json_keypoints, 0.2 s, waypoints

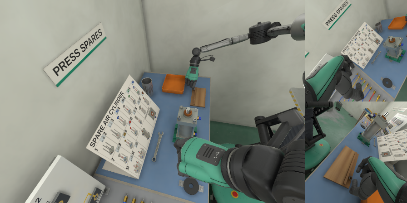R 466 -311 39, -1 1 -100, 7 100 1, 11, tips 18 28 106, 18 66 108, 7 43 74, -10 41 66, -21 39 60. L 439 322 362, 1 0 -100, -91 42 -1, 32, tips 16 -15 108, 16 -79 108, 6 -43 74, -10 -40 66, -21 -39 59. Base. Camera 475 452 729, 25 -63 -74, -96 -26 -10
{"right": {"points": [467.2, -312.3, 159.3, 464.6, -326.5, 39.1, 466.8, -295.1, 39.5], "thumb": [17.7, 27.9, 106.0], "index": [17.6, 65.7, 107.6], "middle": [6.6, 43.0, 73.7], "ring": [-9.8, 40.5, 65.8], "little": [-21.3, 38.6, 59.9]}, "left": {"points": [438.2, 321.5, 482.2, 415.8, 332.6, 362.0, 462.7, 311.2, 362.4], "thumb": [15.9, -14.5, 107.6], "index": [15.8, -78.8, 107.7], "middle": [6.3, -43.5, 74.1], "ring": [-9.5, -39.9, 66.1], "little": [-21.4, -39.1, 59.5]}, "base": [0.0, 0.0, 0.000]}

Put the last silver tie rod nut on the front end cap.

{"right": {"points": [467.8, -313.0, 156.0, 465.6, -327.8, 35.9, 467.7, -296.4, 36.1], "middle": [6.6, 43.2, 73.1], "ring": [-9.9, 40.5, 65.9], "little": [-20.6, 38.8, 59.4]}, "left": {"points": [438.1, 321.9, 482.1, 415.7, 333.0, 361.9, 462.6, 311.5, 362.2], "index": [15.5, -78.9, 107.7], "middle": [6.3, -43.5, 74.2], "ring": [-9.6, -39.8, 66.1], "little": [-21.2, -39.1, 59.5]}, "base": [0.0, -0.1, 0.000]}
